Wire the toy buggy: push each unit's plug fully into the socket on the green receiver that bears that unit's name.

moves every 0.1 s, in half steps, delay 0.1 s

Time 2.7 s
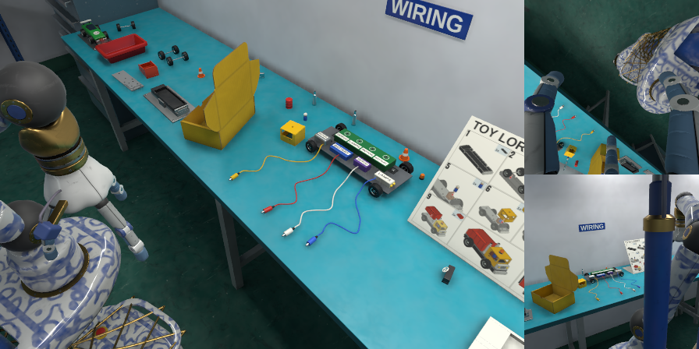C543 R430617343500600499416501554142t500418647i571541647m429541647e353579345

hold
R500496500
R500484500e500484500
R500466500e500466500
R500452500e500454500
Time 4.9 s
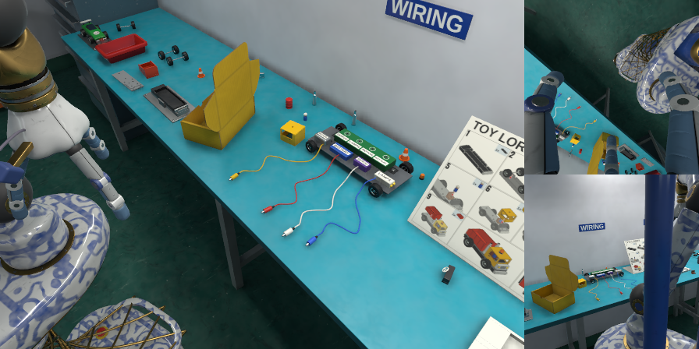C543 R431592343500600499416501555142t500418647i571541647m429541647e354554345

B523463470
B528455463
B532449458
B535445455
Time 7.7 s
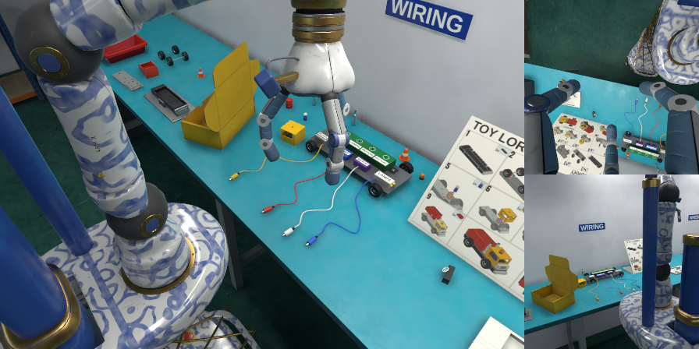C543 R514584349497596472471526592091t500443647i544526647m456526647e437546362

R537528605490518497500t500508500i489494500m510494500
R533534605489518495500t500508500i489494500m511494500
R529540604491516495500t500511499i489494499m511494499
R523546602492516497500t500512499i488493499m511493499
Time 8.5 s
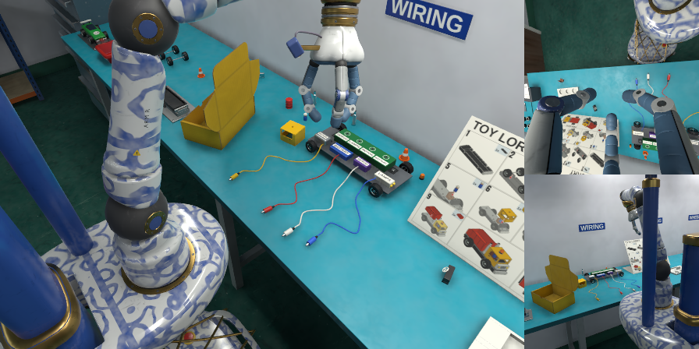C543 R526600392493591459495541591041t500468647i523513647m477513647e455551387

R497568591494518499500t500514494i478487489m522487489e523532568
R491570589494518499500t500503500i500500501m501500500
R487572588494516499500t500510497i492495496m509495496
R482576582494516501500t500497503i511506505m490506505
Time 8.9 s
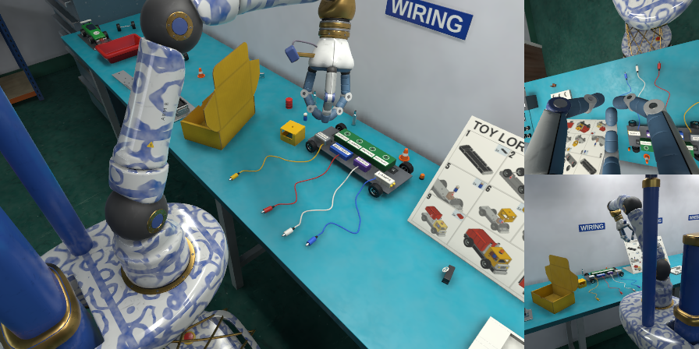C543 R526614412488588455507546588012t500481644i509505642m490505642e461558402

R476578579492518501500
R472580577492518503500
R465580574494518503500t500498501
R461580568494520503500i501501500
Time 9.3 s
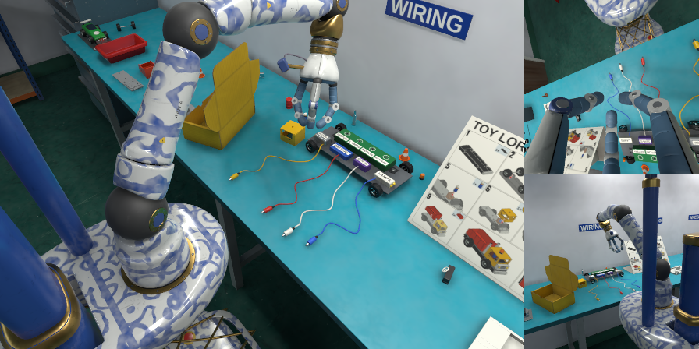C543 R520632431481585451519552583028t500478646i519511647m481511646e466570417

R456580565492520503500
R452582563490520503500
R446582560490520503500
R441580554490522505500
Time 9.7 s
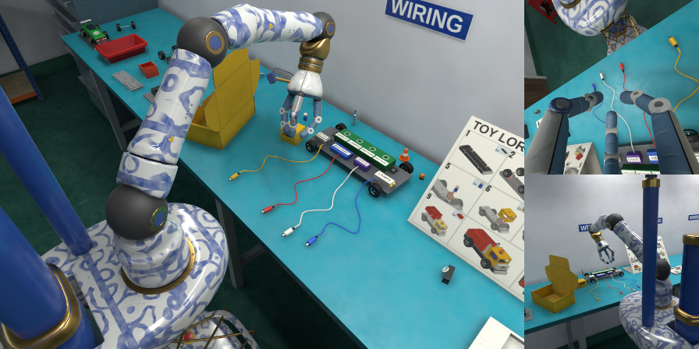C543 R512647443473582449528557577029t500477647i520511647m481511647e467578425

R437578551488522505500
R432578547486524505500e492560543
R428576546486524505500
R426572542485524508500
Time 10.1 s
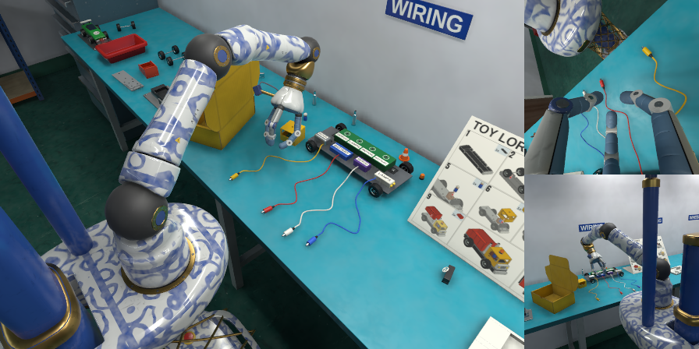C543 R499664454462576447538565566029t500477647i520511646m481511647e466590434

R431562533485522508500
R436554527486522505500
R446542522488518505500
R457532514490514505500
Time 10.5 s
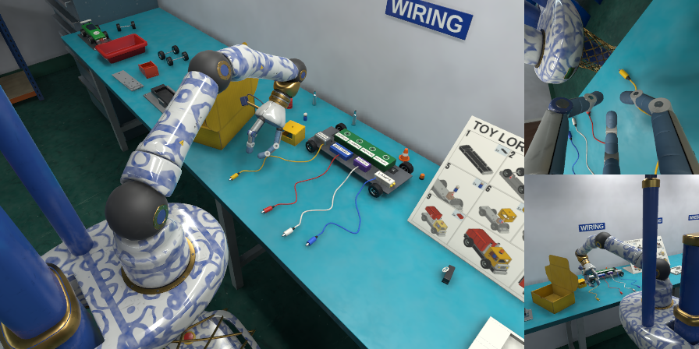C543 R484677462450568446544573552029t500477647i520511646m481511647e465602440

R477518508494508503500
hold
hold
hold
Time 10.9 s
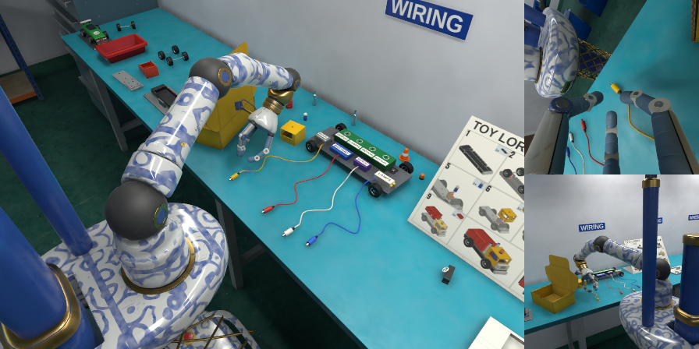C543 R478682464446564446546577545029t500477647i520511646m481511647e464606442

R491512491498500504500
R482524480495500507500
R475534474493498509500
R473536475493498509500
R478536478
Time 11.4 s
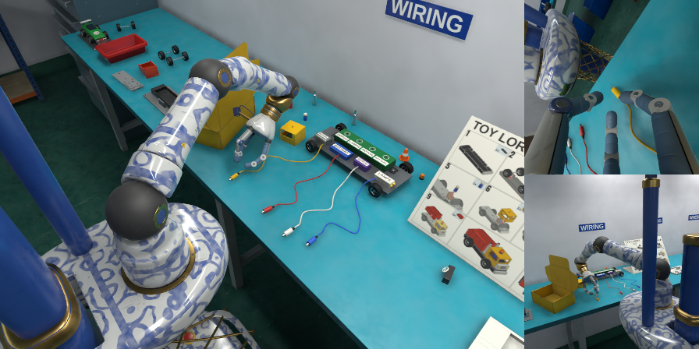C543 R475686461443560444542580543029t500477647i520511646m481511647e464607442

R484532482498500502500
R489526487
R493522493
hold
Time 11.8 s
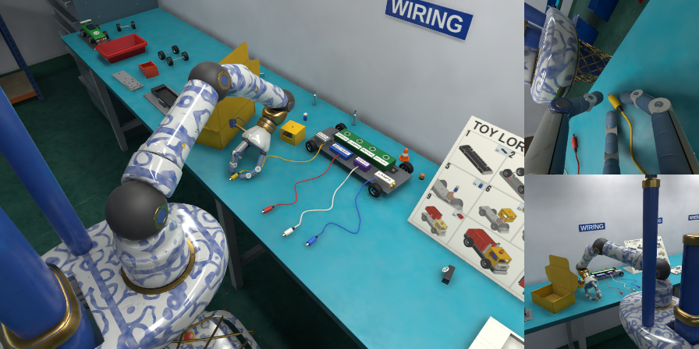C543 R471693457442557442540582541028t500477647i519511646m481510646e463609443

Rm499504501
R498506498i501506502m498506502
Rm498507502
Ri489498501m510499501
Ri482494494m519494494
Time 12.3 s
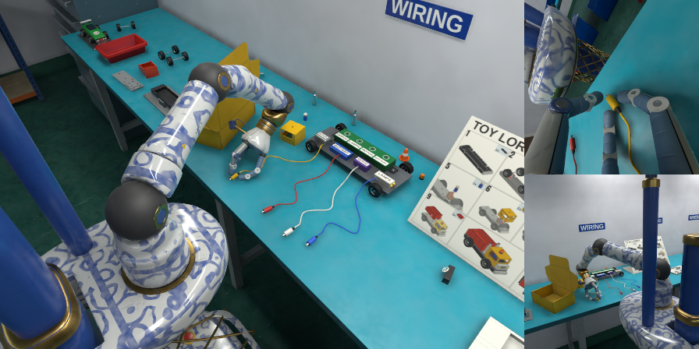C543 R471694457442558442540582541026t500477647i519507645m481506645e463609443

Ri484495494m517495494
Ri490499496m510500496
Ri490501497m510502497
hold
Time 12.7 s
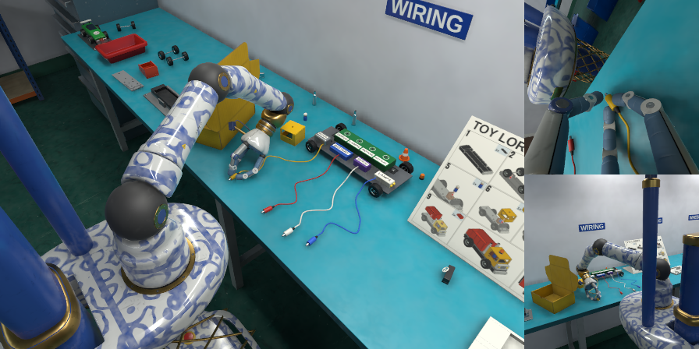C543 R470694456442558442540582541015t500477647i512503645m488502645e463610444

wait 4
Ri482493488m518493488
Ri481493487m519493487
Rm518494488
Ri482497490m518498490
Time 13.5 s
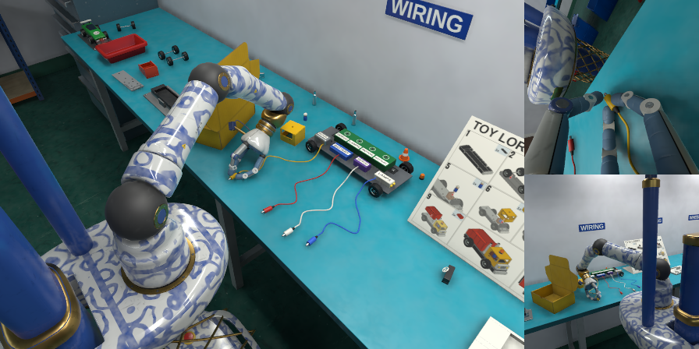C543 R470694456442558442540582541014t500477647i511500643m489499643e463610444

Ri483499491
hold
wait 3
R502476500
R506452501500500498500e489470495
